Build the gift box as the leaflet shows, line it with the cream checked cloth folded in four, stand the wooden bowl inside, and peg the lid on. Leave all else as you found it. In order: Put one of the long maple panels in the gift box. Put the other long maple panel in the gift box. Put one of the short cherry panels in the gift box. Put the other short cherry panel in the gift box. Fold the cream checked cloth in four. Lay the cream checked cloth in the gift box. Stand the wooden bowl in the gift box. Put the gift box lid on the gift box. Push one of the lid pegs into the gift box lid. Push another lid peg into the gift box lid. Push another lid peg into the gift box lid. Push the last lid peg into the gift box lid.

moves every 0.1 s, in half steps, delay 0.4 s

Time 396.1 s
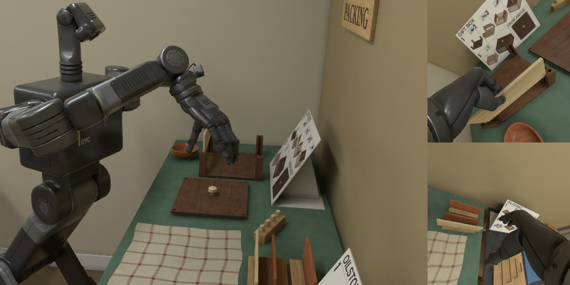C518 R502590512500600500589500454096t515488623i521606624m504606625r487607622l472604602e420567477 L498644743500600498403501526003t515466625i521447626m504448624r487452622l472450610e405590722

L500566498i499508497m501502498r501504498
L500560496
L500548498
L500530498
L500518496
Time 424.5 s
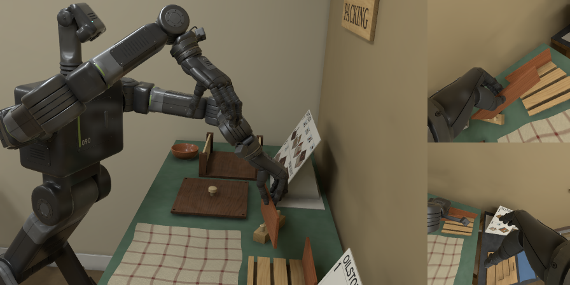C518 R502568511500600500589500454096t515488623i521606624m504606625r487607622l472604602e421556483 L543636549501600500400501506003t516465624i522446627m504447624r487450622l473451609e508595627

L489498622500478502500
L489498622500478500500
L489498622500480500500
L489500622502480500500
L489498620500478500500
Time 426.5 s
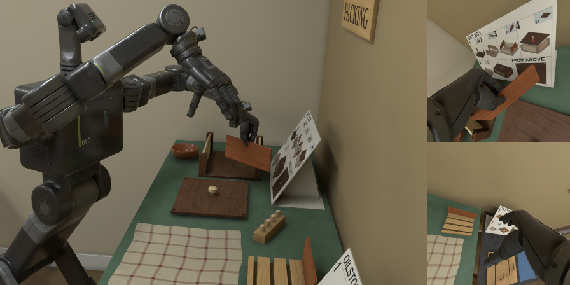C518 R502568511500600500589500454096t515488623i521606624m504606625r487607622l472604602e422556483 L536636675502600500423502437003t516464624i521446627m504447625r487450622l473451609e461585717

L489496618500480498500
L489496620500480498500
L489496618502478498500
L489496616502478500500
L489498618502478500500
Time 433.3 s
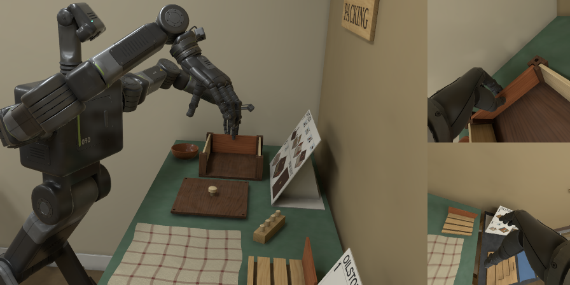C518 R502568511500600500589500454096t515488623i521606624m504606625r487607622l472604602e421556483 L529663773502600505475506403008t515467625i521445627m504444626r487447622l473448609e453584721

L498484498
L498460498i500503500e482498504
L494434486500504500500t500500501i501501500m500499500r500498500l500498500e460492509
L483418462500510500500t500501500l500499500
L473412439500516500500
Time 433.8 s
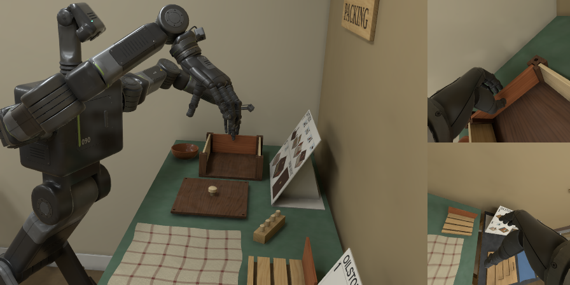C518 R502568511500600500589500454096t515488623i521606624m504606625r487607622l472604602e421556483 L528663773502600505475506403020t515470624i520435625m504436625r488437622l472435609e453583721

L468414423498518500500
L474424411498520502500
L486438398498524502500
L501456390498524502500
L517474386498524502500e496500500
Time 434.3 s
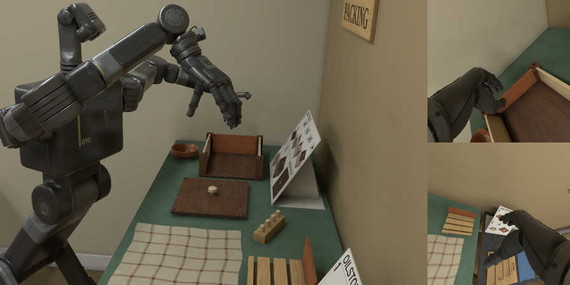C518 R502568511500600500589500454096t515488623i521606624m504606625r487607622l472604602e421556483 L524644763503600505467506406020t515471624i521436625m504435625r488435622l472433609e438578724

L529486383498522502500e516510502
L537494381498522502500
L539498383498522502500
L539500383498522502500
L539498383498520500500
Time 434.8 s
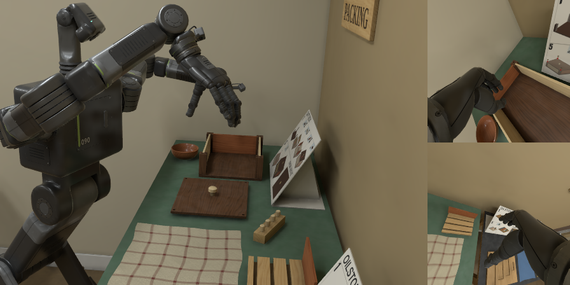C518 R502568511500600500589500454096t515488623i521606624m504606625r487607622l472604602e421556483 L524634736503600504449505414021t515471624i521436625m504435625r488435622l472433609e432576724

L539498381498522500500
L537500385500522500500
L537498385500522502500
L539498385498520502500
L537498385498520500500
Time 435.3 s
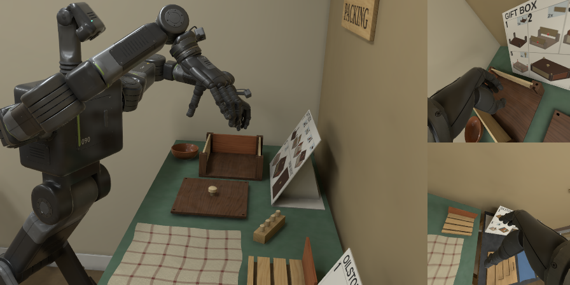C518 R502568511500600500589500454096t515488623i521606624m504606625r487607622l472604602e421556483 L533634710502600503435504424021t515471624i521436625m504435625r488435622l472433609e442578723

L537498383498522500500
L537498385500522500500
L539498385500522500500
L537498385500520500500
L537496385498520502500
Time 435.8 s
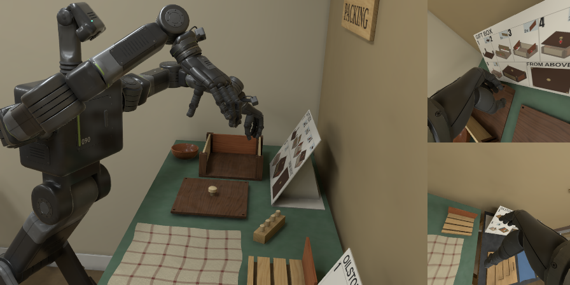C518 R502568511500600500589500454096t515488623i521606624m504606625r487607622l472604602e421556483 L542634681502600502422503437021t515471624i521436625m504435625r488435622l472433609e460584718

L537496385498522502500
L537500387498522500500e570516432
L539506389500522500500e564516430
L550516397500522500500e558518429
L560532407498524500500
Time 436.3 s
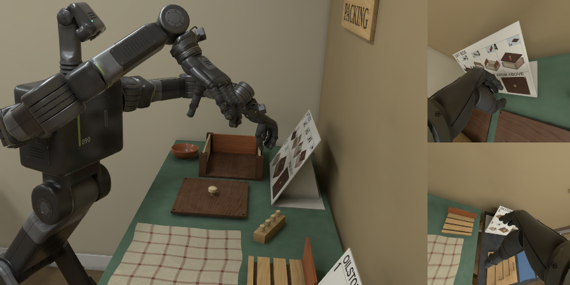C518 R502568511500600500589500454096t515488623i521606624m504606625r487607622l472604602e421556483 L553634649501600501411501454021t515471624i521436625m504435625r488435622l472433609e484593702

L568548424498522500500
L575560440500522500500
L569560456500518498500
L557552469500516498500
L536534481500510498500
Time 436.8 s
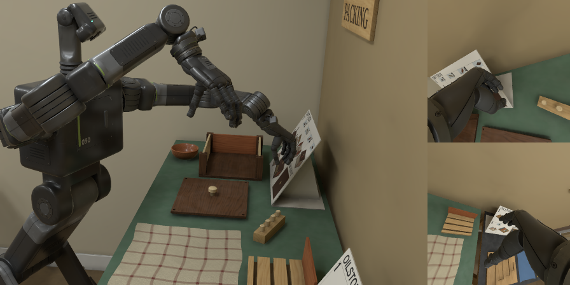C518 R502568511500600500589500454096t515488623i521606624m504606625r487607622l472604602e422556483 L564639626500600500404500471021t515471624i521436625m504435625r488435622l472433609e496596687

L516514492
hold
hold
hold
hold
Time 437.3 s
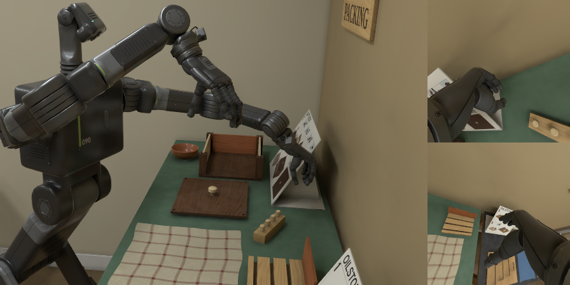C518 R502568511500600500589500454096t515488623i521606624m504606625r487607622l472604602e421556483 L579652617499600500401499484021t515471624i521436625m504435625r488435622l472433609e502603673

hold
L496498502
hold
hold
L496496498
hold
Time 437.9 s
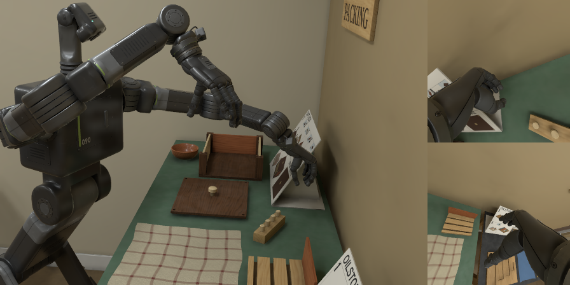C518 R502568511500600500589500454096t515488623i521606624m504606625r487607622l472604602e421556483 L579652617500600500401500483021t515471624i521436625m504435625r488435622l472433609e502603673

hold
B500500499
B500500491
B499499476
B499499459
B499498446
B499498436
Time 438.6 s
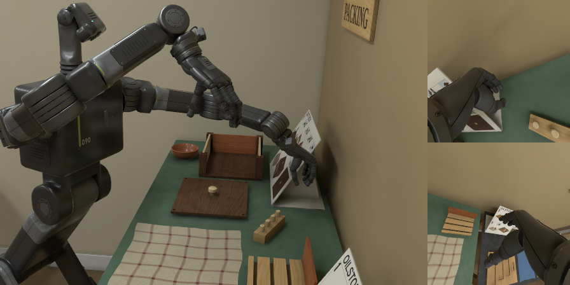C518 R502568511500600500589500454096t515488623i521606624m504606625r487607622l472604602e421556483 L579652617500600500401500484021t515471624i521436625m504435625r488435622l472433609e502603674

B498498433
B498498432
B499498437
B499498446
B499498461
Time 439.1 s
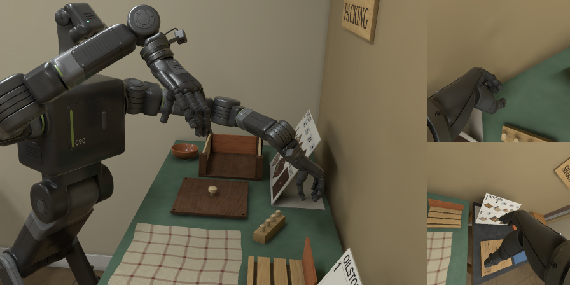C518 R484568492500600500579500438096t515488623i521606624m504606625r487607622l472604602e403556480 L578652583500600500400500502021t515471624i521436625m504435625r488435622l472433609e513603656

B499499476
hold
hold
hold
hold
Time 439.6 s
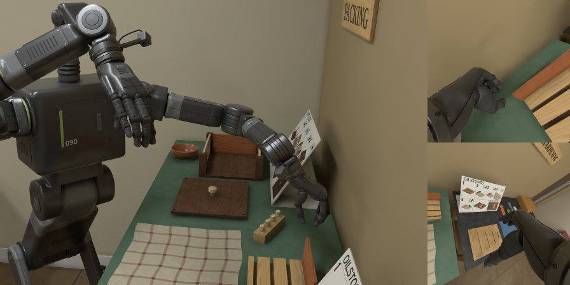C518 R460568477500600500565500424096t515488623i521606624m504606625r487607622l472604602e375556482 L571652546500600501402500522021t515471624i521436625m504435625r488435622l472433609e522603628

hold
L496496500
hold
hold
hold
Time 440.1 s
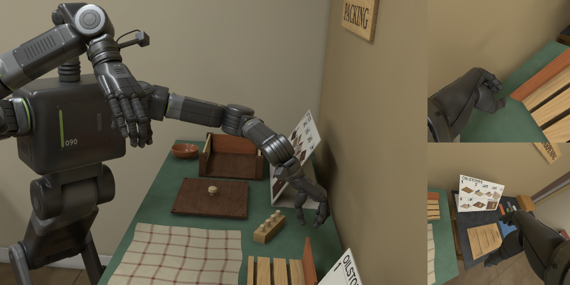C518 R461568477500600500565500424096t515488623i521606624m504606625r487607622l472604602e375556482 L571652547500600500402500522021t515471624i521436625m504435625r488435622l472433609e522603628

L495496478
L491496454
L486496424
L486496408
L484498398
L484502404
